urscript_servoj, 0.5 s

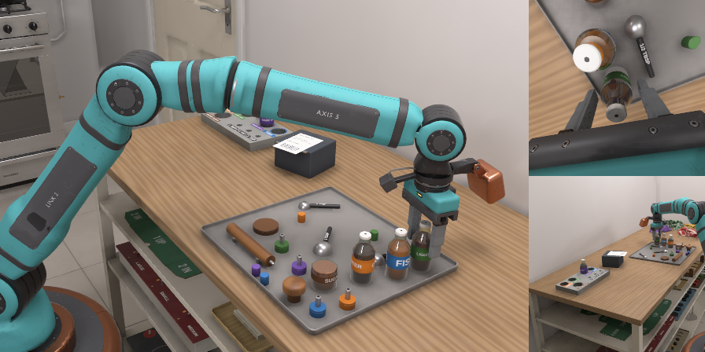R joints 27 32 68 0 80 -30, 865 -413 61, 0 0 -100, -5 100 0, 60. Base. Camera 275 -1255 680, 28 86 -44, 95 -30 0
servoj([0.4752, 0.5560, 1.1886, 0.0022, 1.3904, -0.5237])
rq_move(117)
set_base([0.000, 0.000, 0.0000])

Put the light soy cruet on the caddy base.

servoj([0.4739, 0.5538, 1.1739, 0.0025, 1.4087, -0.5225])
rq_move(186)
set_base([0.000, 0.000, -0.0001])
